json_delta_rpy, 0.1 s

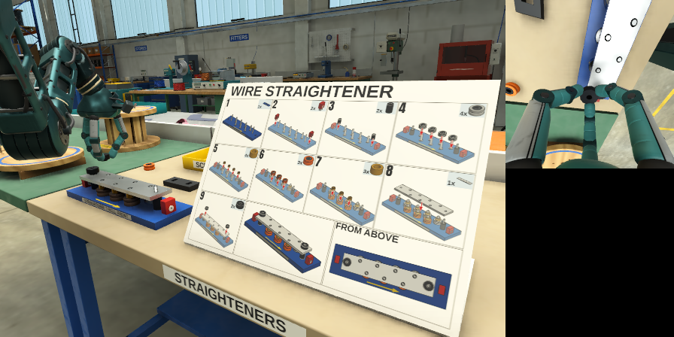R 128 421 101, -8 -3 -100, -91 -40 8, 23, tips 0 -20 152, 16 9 152, -18 10 152. Base. Camera 328 -489 295, 19 94 -28, 98 -21 -5

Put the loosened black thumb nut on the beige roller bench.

{"arm": {"position": {"x": 1.8, "y": 10.7, "z": -0.2}, "grip": 0.05}}
